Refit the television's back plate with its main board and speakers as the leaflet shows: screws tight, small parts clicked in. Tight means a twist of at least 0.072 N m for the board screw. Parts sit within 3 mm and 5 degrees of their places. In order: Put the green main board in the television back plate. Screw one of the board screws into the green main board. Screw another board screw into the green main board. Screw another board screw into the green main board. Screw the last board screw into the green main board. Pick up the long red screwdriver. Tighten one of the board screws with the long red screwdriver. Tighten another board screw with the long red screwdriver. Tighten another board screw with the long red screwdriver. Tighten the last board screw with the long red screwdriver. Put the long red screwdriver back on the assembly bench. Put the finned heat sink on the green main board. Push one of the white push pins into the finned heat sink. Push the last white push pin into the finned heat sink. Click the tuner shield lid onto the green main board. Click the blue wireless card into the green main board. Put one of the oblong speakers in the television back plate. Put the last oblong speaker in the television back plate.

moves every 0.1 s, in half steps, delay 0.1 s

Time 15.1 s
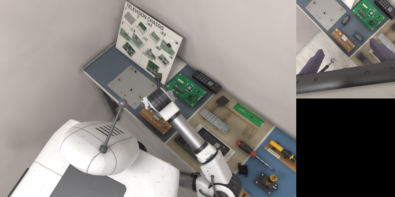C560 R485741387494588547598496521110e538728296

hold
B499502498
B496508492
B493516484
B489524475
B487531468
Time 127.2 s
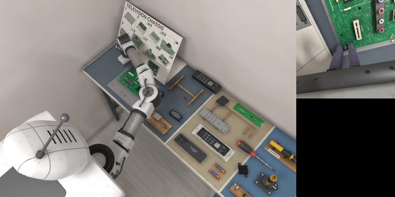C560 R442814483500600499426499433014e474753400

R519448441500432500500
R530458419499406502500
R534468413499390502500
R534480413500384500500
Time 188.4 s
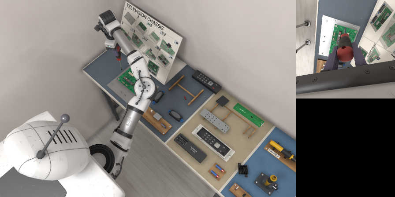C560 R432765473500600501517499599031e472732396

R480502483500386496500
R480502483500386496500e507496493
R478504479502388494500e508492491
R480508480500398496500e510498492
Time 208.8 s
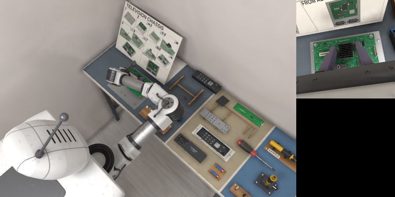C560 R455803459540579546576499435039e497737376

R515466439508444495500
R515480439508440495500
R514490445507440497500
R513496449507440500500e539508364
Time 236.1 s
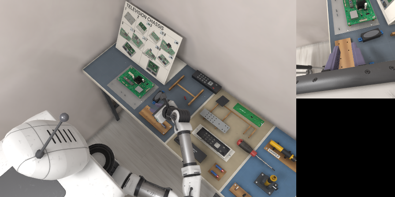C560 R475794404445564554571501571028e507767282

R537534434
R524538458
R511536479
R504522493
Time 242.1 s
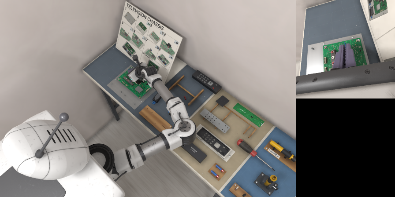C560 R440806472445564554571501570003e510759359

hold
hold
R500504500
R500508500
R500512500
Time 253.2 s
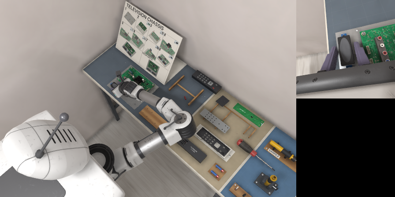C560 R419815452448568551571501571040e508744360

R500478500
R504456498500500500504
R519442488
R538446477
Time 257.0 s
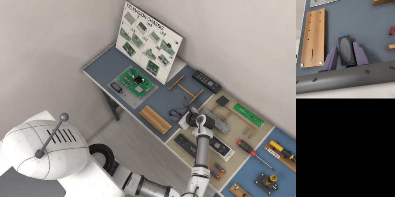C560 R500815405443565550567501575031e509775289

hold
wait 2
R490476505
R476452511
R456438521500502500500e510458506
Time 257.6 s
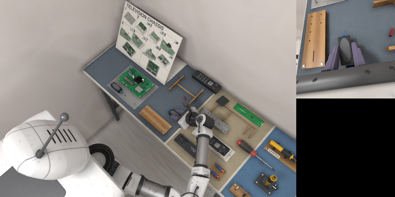C560 R499812405443565550567501574029e509775289

R437444529
R415456536500502500500
R404468543
R396480548500502500500
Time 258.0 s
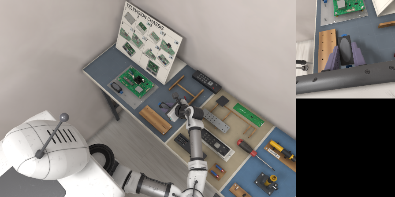C560 R485802411444565551568501574029e511767291

R393488548502504501500
R393496548502504501500
R392502547502504501500
R392510547
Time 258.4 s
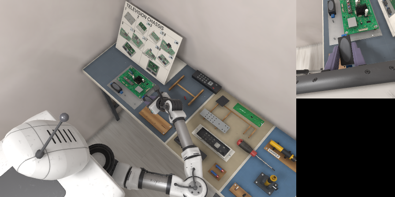C560 R464800421445565552569501572029e515761301

R394514547500502500500
R405524541500502500500
R421532535
R447538523500502500500
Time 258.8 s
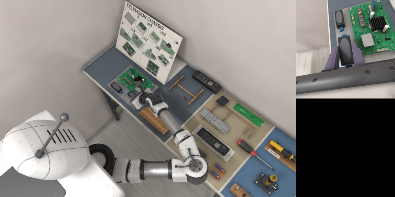C560 R446803429446565553570501571029e517753318

R473536513
R490522505
hold
hold
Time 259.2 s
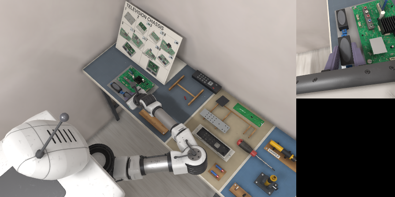C560 R438809432446565553571501570029e517751327

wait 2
R503506499
R503512499
R502516501
R500516500
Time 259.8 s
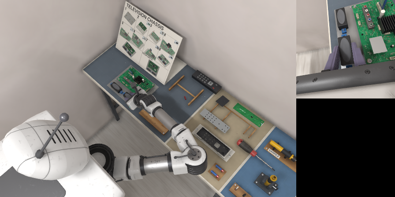C560 R439810432446565553571501571029e517752327

R500516500
R500518500
R500512500
hold
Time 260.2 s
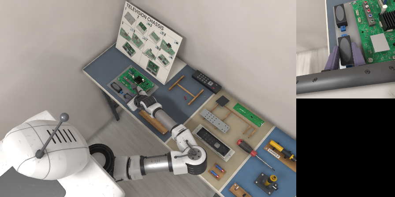C560 R439814432446565553571501571029e517753327

hold
R500502500500500500511
hold
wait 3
R500500500
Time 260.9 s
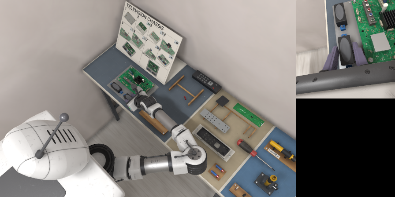C560 R439814432446565553571501570040e517753327

hold
hold
R500470500
R502438501500500500540
R503406502500500500540
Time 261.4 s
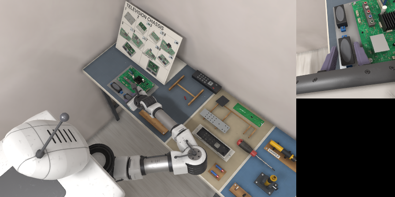C560 R439811432446565553571501570040e517753327

R507394504500500500540
R509394508500500500540
R511408512500500500540
R518436516500500500540
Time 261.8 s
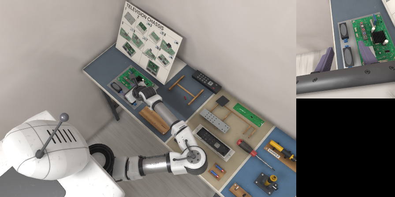C560 R441791433446566553571501570067e516745324

R521462518500500500536
R527490524
R528504527
R521510518
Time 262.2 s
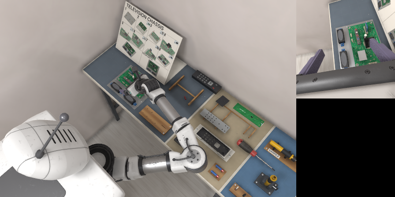C560 R444784437447566553571501570110e516744325

hold
hold
hold
hold
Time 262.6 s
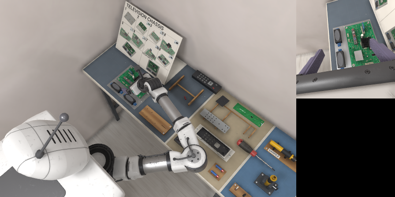C560 R447785439446566553571501570110e517746326

hold
hold
hold
hold
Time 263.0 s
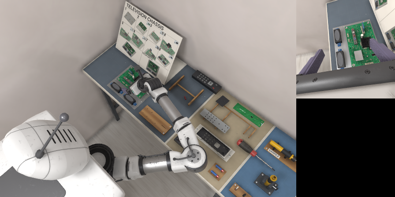C560 R447785439446566553571501570110e517746326

hold
hold
hold
hold
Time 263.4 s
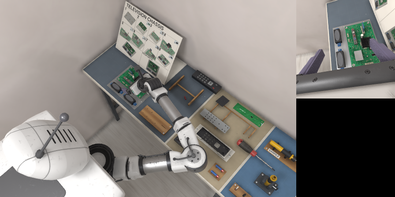C560 R447785439446566553571501570110e517746326

done
